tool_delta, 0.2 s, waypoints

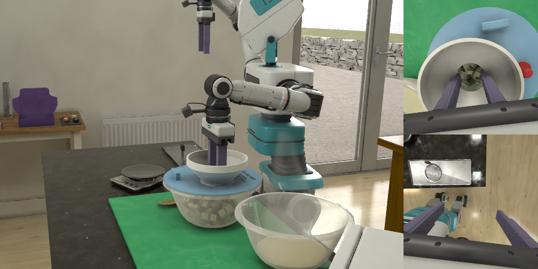R 11 154 2162, 0 100 0, -16 0 99, 128. L 47 446 1281, 1 100 0, -32 1 95, 47. Base. Camera 590, 0 24 97, 100 -1 0

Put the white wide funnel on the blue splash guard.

R500500500 L500500495499500500505 B500500500
